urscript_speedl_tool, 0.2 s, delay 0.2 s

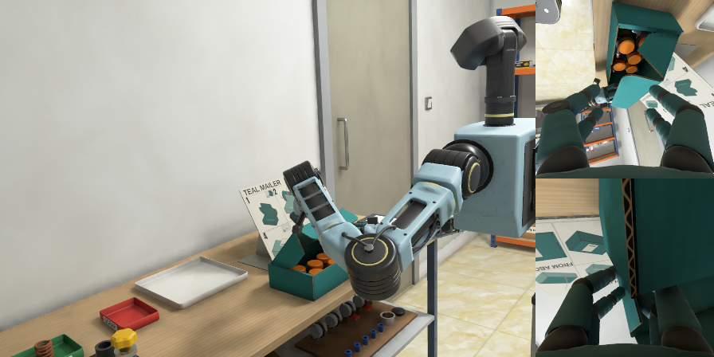R 202 496 1425, -89 9 44, -45 -9 -89, 0, tips 18 -6 130, 19 7 131, -19 7 132, -19 -6 130. L 103 376 1184, 20 71 68, -86 -21 46, 63, tips 18 40 132, 19 -40 131, -19 -39 131, -19 39 131. Base. Camera 607, -2 20 98, 100 7 0

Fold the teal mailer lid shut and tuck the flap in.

speedl(in_tool([0.000, 0.000, 0.000, 0.00, 0.00, 0.00]), a=5) # right
rq_move(255) # right
set_thumb([0.000, 0.000, 0.000]) # right
set_index([0.000, 0.000, 0.000]) # right
set_middle([0.000, 0.000, 0.000]) # right
set_ring([0.000, 0.000, 0.000]) # right
speedl(in_tool([-0.103, 0.037, 0.071, 0.28, 0.64, 0.12]), a=5) # left
rq_move(110) # left
set_thumb([0.000, 0.000, 0.000]) # left
set_index([0.000, 0.000, 0.000]) # left
set_middle([0.000, 0.000, 0.000]) # left
set_ring([0.000, 0.000, 0.000]) # left
set_base([0.000, 0.000, 0.00])
